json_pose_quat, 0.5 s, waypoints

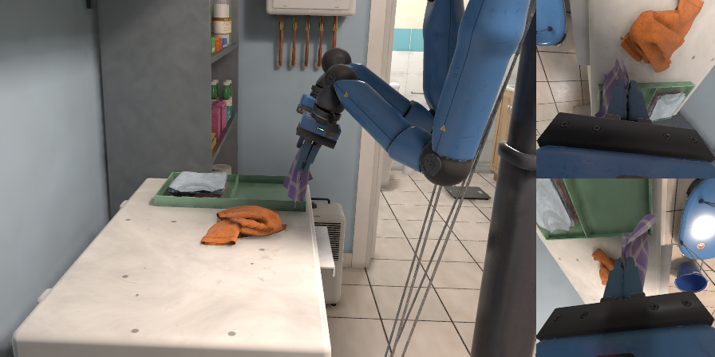R 389 -184 184, 34 8 -94, -94 -2 -34, 5. L 389 -77 156, 34 -10 -93, 94 1 34, 7. Base. Camera 427 1199 502, 3 -96 -29, -100 -4 2
{"right": {"position": [0.389, -0.184, 0.184], "rotation": [0.148, -0.707, 0.685, -0.096], "gripper": 0.005}, "left": {"position": [0.389, -0.077, 0.156], "rotation": [0.159, 0.697, 0.694, 0.086], "gripper": 0.007}, "base": [0.000, 0.000, 0.000]}

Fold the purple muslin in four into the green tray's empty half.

{"right": {"position": [0.389, -0.187, 0.183], "rotation": [0.150, -0.707, 0.685, -0.095], "gripper": 0.007}, "left": {"position": [0.389, -0.079, 0.156], "rotation": [0.158, 0.697, 0.694, 0.087]}, "base": [0.001, -0.108, 0.006]}
